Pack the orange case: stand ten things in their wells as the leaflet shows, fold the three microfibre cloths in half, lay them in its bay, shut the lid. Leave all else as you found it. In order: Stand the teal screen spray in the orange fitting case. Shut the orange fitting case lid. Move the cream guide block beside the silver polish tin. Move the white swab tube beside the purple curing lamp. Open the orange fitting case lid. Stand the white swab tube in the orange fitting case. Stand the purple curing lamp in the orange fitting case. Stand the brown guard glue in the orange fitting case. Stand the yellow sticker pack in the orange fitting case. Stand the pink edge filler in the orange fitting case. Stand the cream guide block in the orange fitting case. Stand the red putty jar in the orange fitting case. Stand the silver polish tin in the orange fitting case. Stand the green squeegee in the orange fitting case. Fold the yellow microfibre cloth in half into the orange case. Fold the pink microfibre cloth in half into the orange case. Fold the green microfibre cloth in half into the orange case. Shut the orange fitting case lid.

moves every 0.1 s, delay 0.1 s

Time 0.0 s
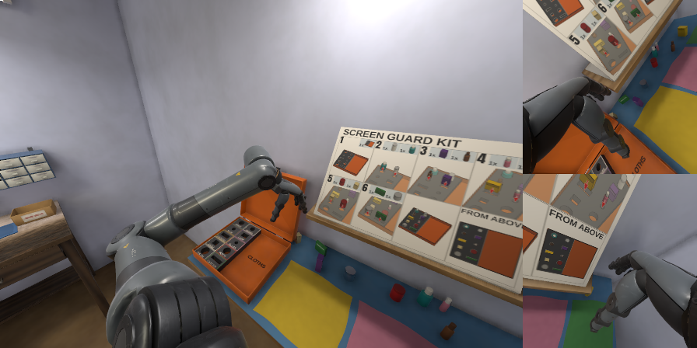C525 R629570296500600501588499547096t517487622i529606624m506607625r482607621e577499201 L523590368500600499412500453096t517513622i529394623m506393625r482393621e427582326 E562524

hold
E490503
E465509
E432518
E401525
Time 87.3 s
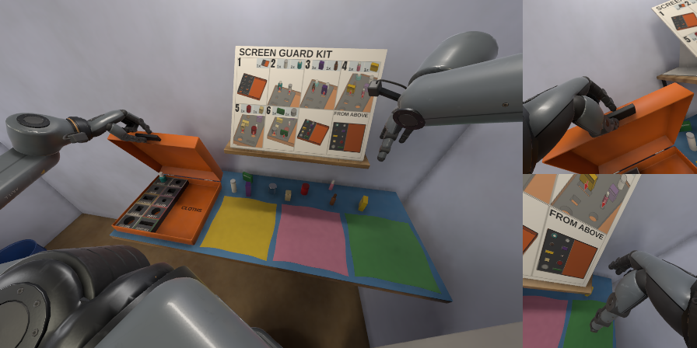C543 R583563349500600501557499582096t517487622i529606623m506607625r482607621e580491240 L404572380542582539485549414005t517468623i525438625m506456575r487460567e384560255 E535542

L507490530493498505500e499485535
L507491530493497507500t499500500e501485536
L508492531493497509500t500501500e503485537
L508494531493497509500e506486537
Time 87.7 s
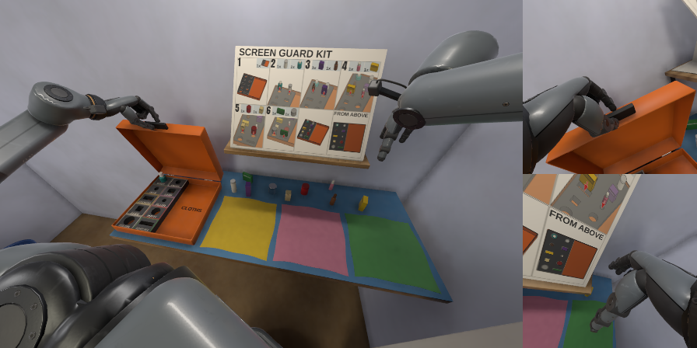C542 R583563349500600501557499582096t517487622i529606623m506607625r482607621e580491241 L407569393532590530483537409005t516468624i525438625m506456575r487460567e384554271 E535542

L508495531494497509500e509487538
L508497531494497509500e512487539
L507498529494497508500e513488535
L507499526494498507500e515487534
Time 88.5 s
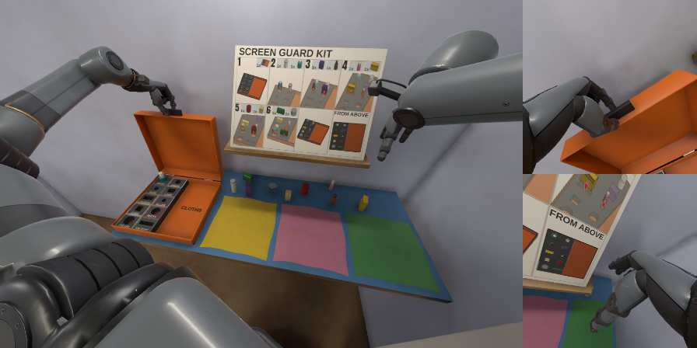C543 R582563349500600501557499582096t517487622i529606623m506607625r482607621e580491240 L411568416509599514482515403005t517469624i525438625m506456575r487460567e397541301 E535542

L505502515497499505500
L503502512498500504500i500502500
L502502509498500503500
L502501507
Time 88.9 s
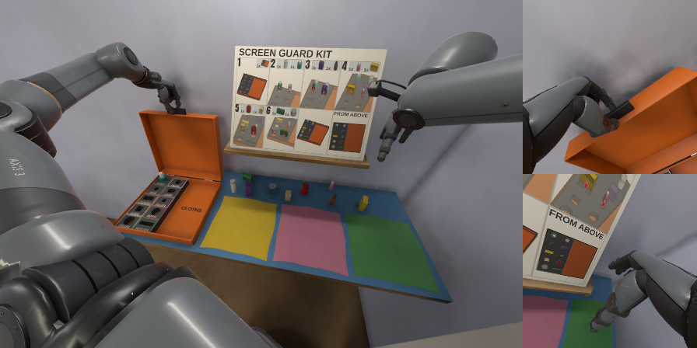C543 R582563349500600501557499582096t517487622i529606623m506607625r482607621e580491240 L412569422502600509482510402005t517469624i525438625m506456575r487460567e404533307 E535542

L501501505499500501500
hold
L500500501i500499500
hold
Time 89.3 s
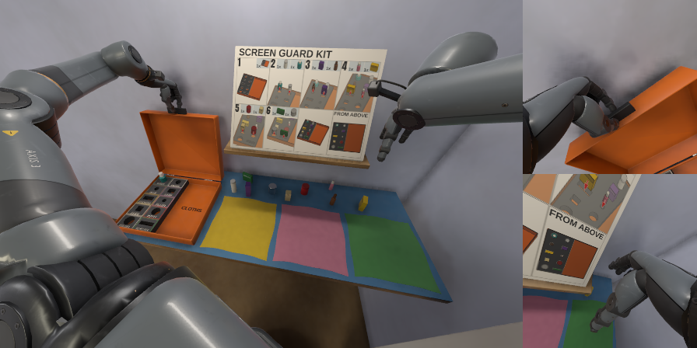C543 R582563349500600501557499582096t517487622i529606623m506607625r482607621e580491240 L413570424502600508482508402005t517469624i525439625m506456575r487460567e407531309 E535542

hold
hold
L501491499t500506500i501494500
L500483499t500511500i501489500
L499480497501501501500t500512500i501489500
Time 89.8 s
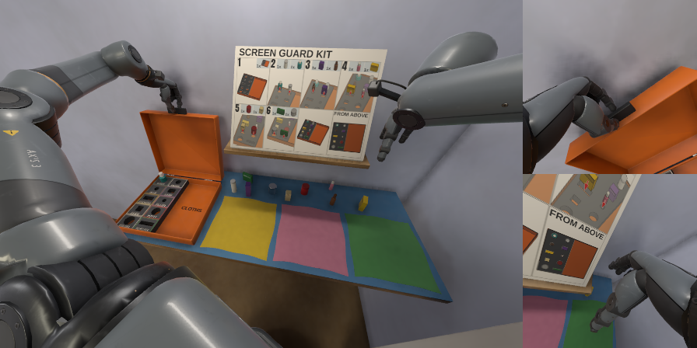C543 R582563349500600501557499582096t517487622i529606623m506607625r482607621e580491240 L413567423502600508482509402009t517472624i525436625m506456575r487460567e407531309 E535542

L500483492502502501500t500508500
L499488480503505502500
L495492470504507503500
L492493466506507504500e471536473
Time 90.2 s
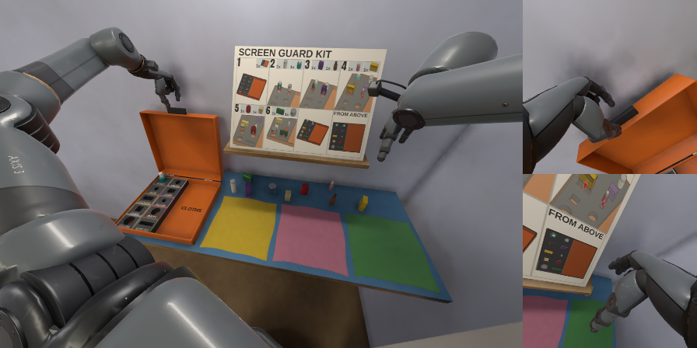C543 R582563349500600501557500582096t517487622i529606623m506607625r482607621e579491240 L412561419500599511478511403023t517481624i526427625m506456575r487460567e402535306 E535542

L493495465506508505500e477531473
L496497469505509506500e483525475
L499500478504510506500
L501504484504511505500
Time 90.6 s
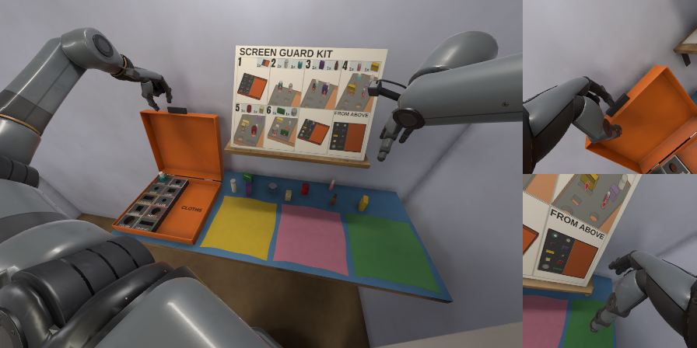C542 R583563349500600501557499582096t517487622i529606623m506607625r482607621e580491241 L410558405494597522464518409024t517482624i526426625m506456575r487460567e391551293 E535542

L501508486504512505500
L500509487503512505500
L501510487503512505500
L503512488504511505500
